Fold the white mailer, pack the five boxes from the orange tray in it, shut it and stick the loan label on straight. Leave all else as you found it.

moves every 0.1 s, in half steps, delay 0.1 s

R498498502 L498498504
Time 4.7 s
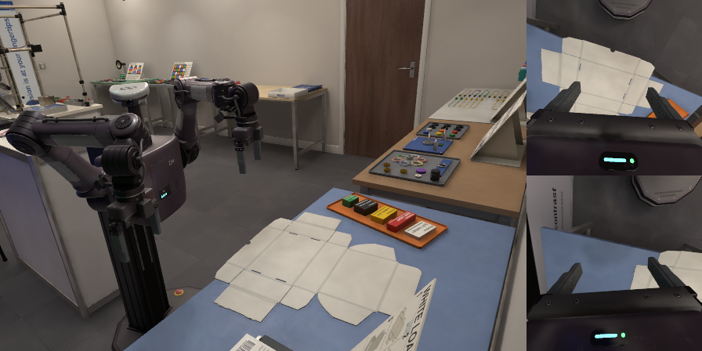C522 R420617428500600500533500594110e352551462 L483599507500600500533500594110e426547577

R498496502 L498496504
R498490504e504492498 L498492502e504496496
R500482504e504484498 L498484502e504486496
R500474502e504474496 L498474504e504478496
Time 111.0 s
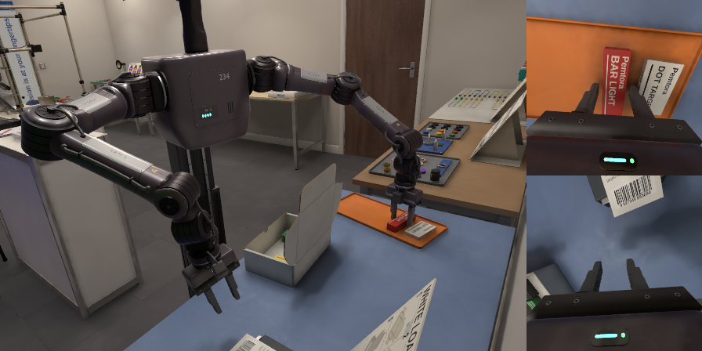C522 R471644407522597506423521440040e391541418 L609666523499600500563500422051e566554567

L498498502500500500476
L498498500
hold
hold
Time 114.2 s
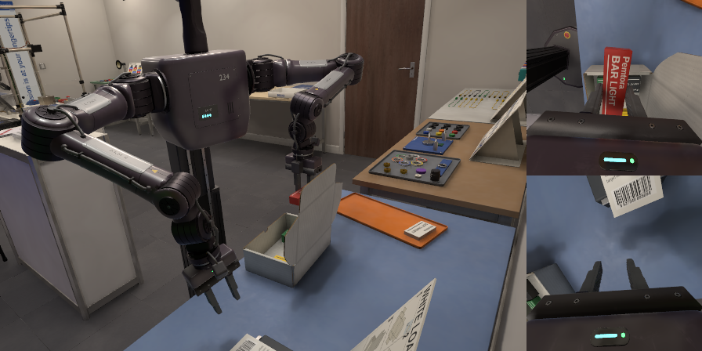C522 R471644406522597506423521440040e391541418 L521629511500600501579501438035e568537566

L405522417498492500500e458490334
L409530419498492502500e448512359
L423550431498494502500
L443576449498494502500
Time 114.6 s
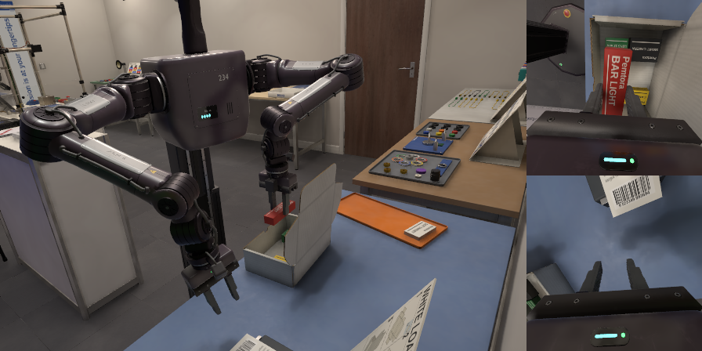C522 R470645406522597506423521440040e391541418 L501636492500600501582500443035e560536529

L470602474
L492614494
L502594504
L504564506
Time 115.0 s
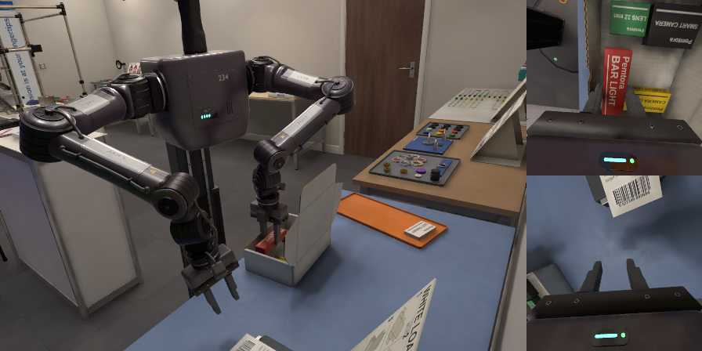C522 R470644406522597506423521440040e391541418 L495658487500600501583501445035e552551518

L502536504
L500516504
hold
hold
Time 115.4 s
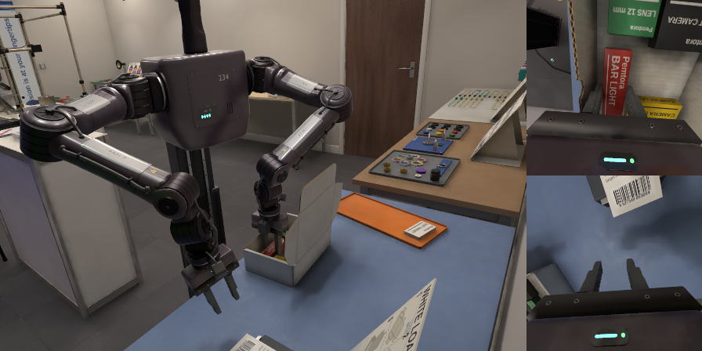C522 R470644406522597506423521440040e391541418 L495666487500600500583500445035e550557518

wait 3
L502498502
hold
L502500504
hold
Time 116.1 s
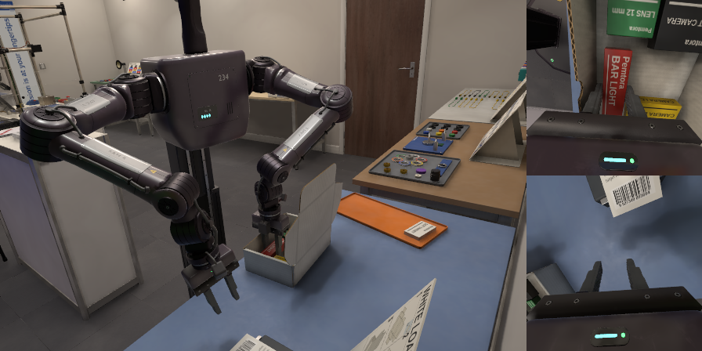C522 R470644406522597506423521440040e391541418 L495666487499600500583500445035e550557519

hold
hold
L500498502500500500514
L500498502500500500505
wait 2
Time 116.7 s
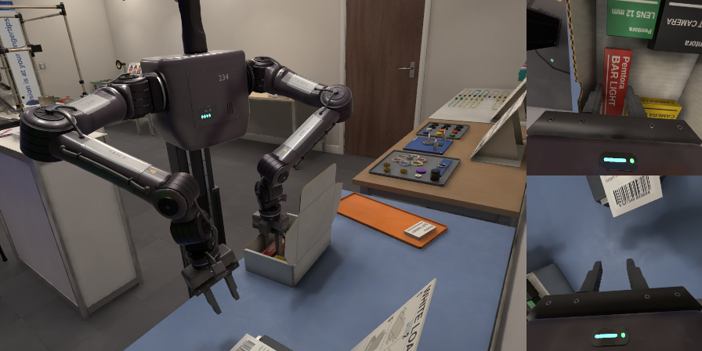C522 R470644406522597506423521440040e391541418 L496666487499600500583500445035e551557519

hold
hold
L500470502
L500420502
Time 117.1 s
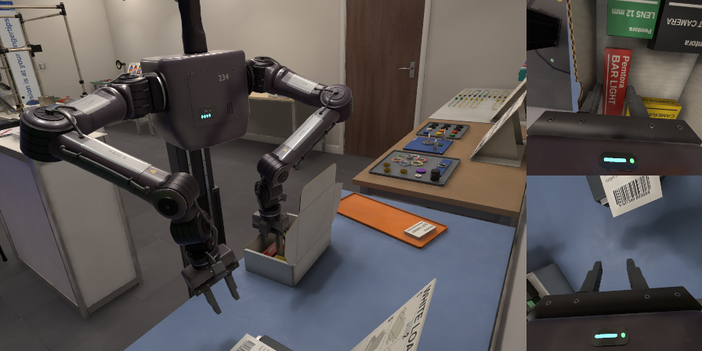C522 R470644406522597506423521440040e391541418 L496665487500600500583501445040e551557519

L508390510
L518390524502502498500
L537408546504504498500e534436542
L561436571504506498500e543446574
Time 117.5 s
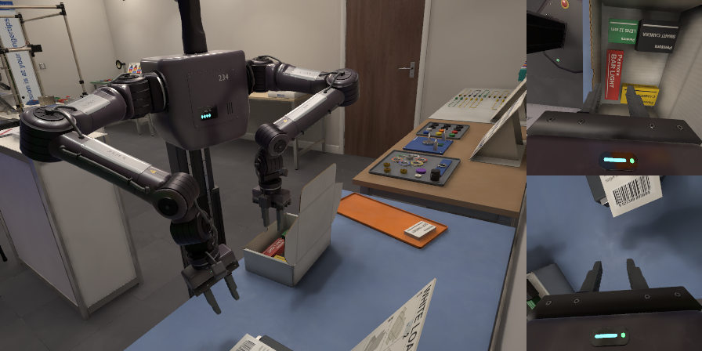C522 R470644406522597506423521440040e391541418 L498642490500600500583500444040e556546522

L577456587504506498526e551458605
L583466593504506498500e543466618
L583470591504506496500
L585472587504506496500
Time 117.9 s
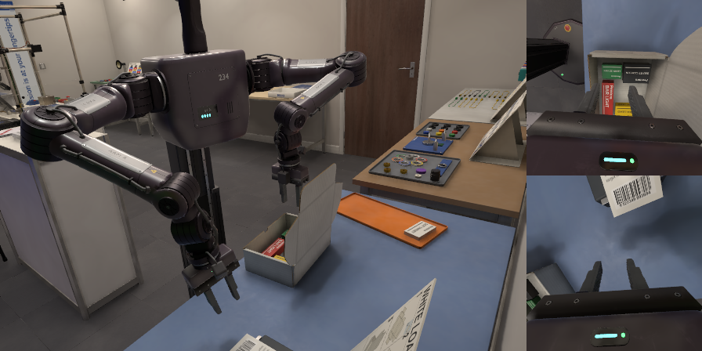C522 R471644407522597506423521440040e391541418 L516633509502600503580500440054e566535544

L589474581504508494500
L595474575504510494500
L603480563506512492500
L614488543506514490500
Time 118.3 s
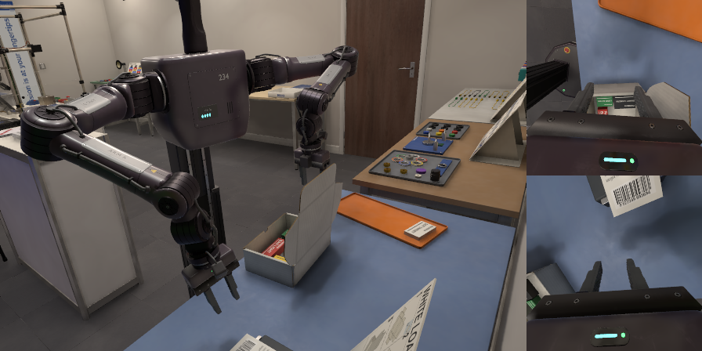C522 R470644407522597506423521440040e391541418 L536627526506600505576499435066e567532578

L622498519506514490500
L624510499504512492500e494496514
L620518483504512494500
L618524473504510494500
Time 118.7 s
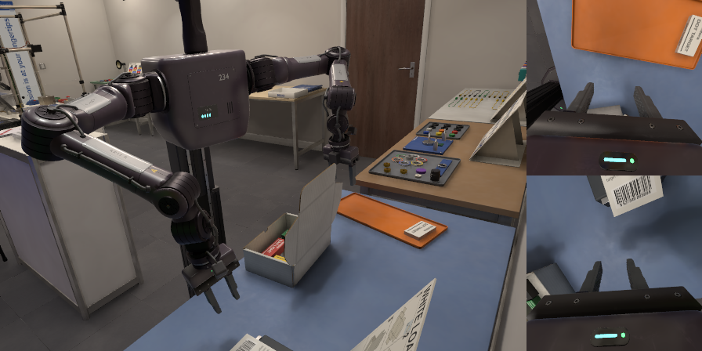C522 R471644407522597506423521440040e391541418 L563628529512599508569497427066e563533592

L614530467504508494500
L612532463502506494500
L610534459502506496500
L608538457502506496500
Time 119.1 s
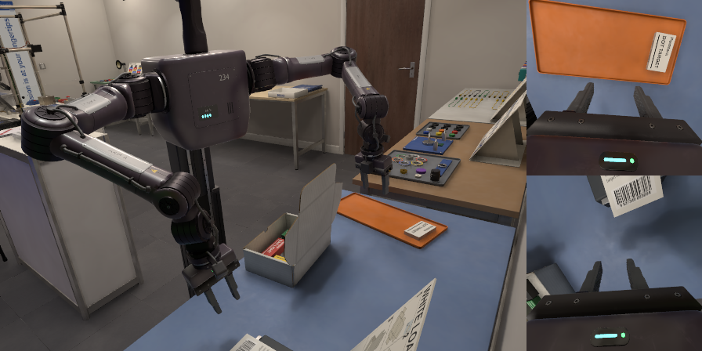C522 R471644407522597506423521440040e391541418 L588635522515598510564498423066e566533582

L607542455502506496500
L605546455502506496500
L590550459502504498500
L570552467504504498500
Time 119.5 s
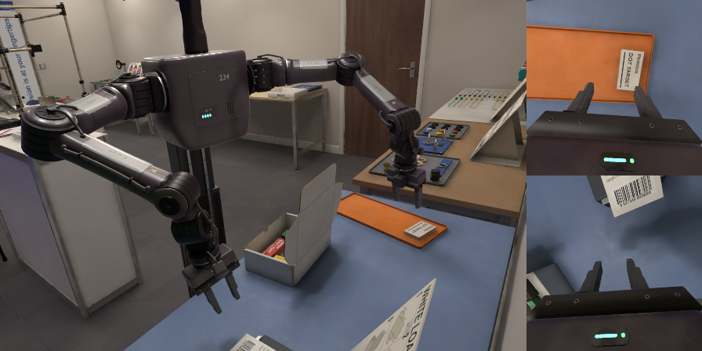C522 R471644407522597506423521440040e391541418 L612645513516598512561499420066e568537563

L544540477502504496500
L516518486
hold
hold
